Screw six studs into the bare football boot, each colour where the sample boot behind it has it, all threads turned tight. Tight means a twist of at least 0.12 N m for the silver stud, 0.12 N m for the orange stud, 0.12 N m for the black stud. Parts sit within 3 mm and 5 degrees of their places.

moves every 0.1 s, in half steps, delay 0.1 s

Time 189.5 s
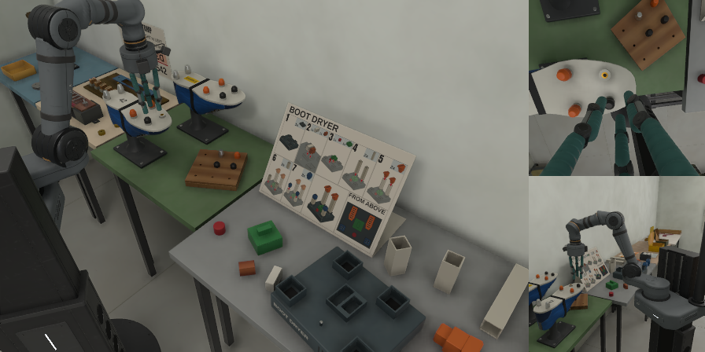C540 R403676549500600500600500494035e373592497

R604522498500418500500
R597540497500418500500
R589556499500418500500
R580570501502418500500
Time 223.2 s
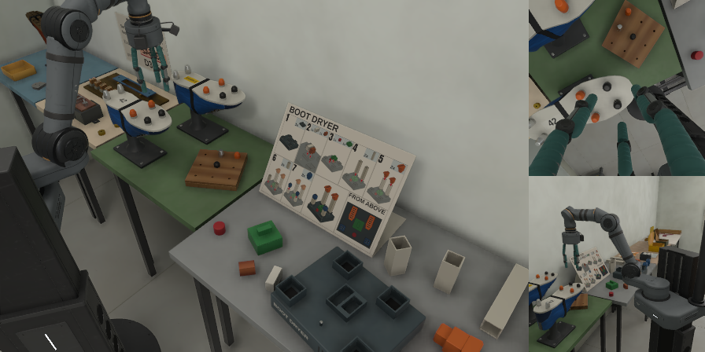C540 R407660554500600500589500454064e377595503

hold
hold
hold
hold
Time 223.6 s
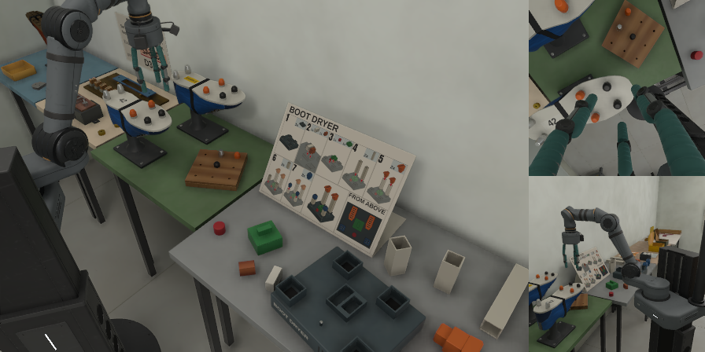C540 R407660554500600500589500454064e377595503

hold
hold
hold
hold
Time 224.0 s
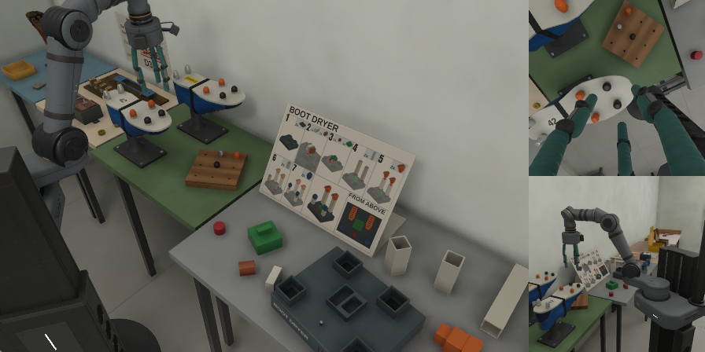C540 R407660554500600500589500454064e377595503

done
